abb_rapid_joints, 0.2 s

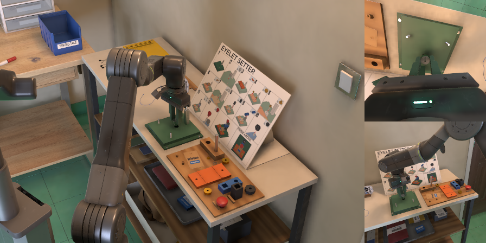R joints -26 53 57 0 70 34, 659 224 56, 0 -1 -100, 14 99 -1, 23. Torso joints 425. Base. Camera -492 -709 1136, 63 50 -59, 62 -79 0
MoveAbsJ [-26.4,53.2,57.1,-0.3,69.8,34.4], vmax, fine, tool0;
g_MoveTo 23.2;
Set_torso [424.8];
Set_base [0.0,0.0,0.0];

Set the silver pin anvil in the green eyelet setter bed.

MoveAbsJ [-26.4,53.4,57.4,-0.3,69.3,34.4], vmax, fine, tool0;
g_MoveTo 13.7;
Set_base [-0.1,-0.1,0.0];
